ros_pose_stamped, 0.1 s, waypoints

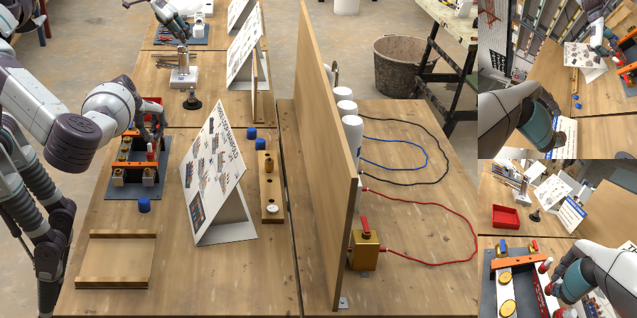R 460 -9 130, -1 0 -100, 73 69 0, 5, tips 21 43 153, 30 68 155, 6 69 155. L 547 367 340, 45 13 -89, -54 83 -15, 36, tips 21 -30 153, 30 -86 154, 6 -86 154. Base. Camera 731 -1712 1185, 2 83 -56, 100 -2 1
right_pose: {position: {x: 0.4598, y: -0.0089, z: 0.1302}, orientation: {x: -0.396, y: -0.918, z: 0.000, w: 0.003}}
right_gripper: {position: 0.0048}
right_thumb: {thumb_x: 0.0211, thumb_y: 0.0433, thumb_z: 0.1529}
right_index: {index_x: 0.0296, index_y: 0.0677, index_z: 0.1547}
right_middle: {middle_x: 0.0056, middle_y: 0.0693, middle_z: 0.1551}
left_pose: {position: {x: 0.5468, y: 0.3671, z: 0.3402}, orientation: {x: -0.292, y: 0.926, z: -0.005, w: 0.239}}
left_gripper: {position: 0.0361}
left_thumb: {thumb_x: 0.0213, thumb_y: -0.0296, thumb_z: 0.1529}
left_index: {index_x: 0.0298, index_y: -0.0859, index_z: 0.1544}
left_middle: {middle_x: 0.0058, middle_y: -0.0861, middle_z: 0.1544}
base: {forward: 0.0000, left: 0.0000, turn_left: 0.000}

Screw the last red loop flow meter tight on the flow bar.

right_pose: {position: {x: 0.4585, y: -0.0091, z: 0.1312}, orientation: {x: -0.455, y: -0.890, z: -0.001, w: 0.003}}
right_gripper: {position: 0.0000}
right_thumb: {thumb_x: 0.0224, thumb_y: 0.0507, thumb_z: 0.1511}
right_index: {index_x: 0.0297, index_y: 0.0623, index_z: 0.1527}
right_middle: {middle_x: 0.0062, middle_y: 0.0635, middle_z: 0.1526}
left_pose: {position: {x: 0.5468, y: 0.3660, z: 0.3398}, orientation: {x: -0.292, y: 0.926, z: -0.005, w: 0.240}}
left_gripper: {position: 0.0362}
left_thumb: {thumb_x: 0.0212, thumb_y: -0.0297, thumb_z: 0.1529}
left_index: {index_x: 0.0300, index_y: -0.0865, index_z: 0.1544}
left_middle: {middle_x: 0.0060, middle_y: -0.0867, middle_z: 0.1543}
base: {forward: 0.0005, left: -0.0001, turn_left: 0.000}
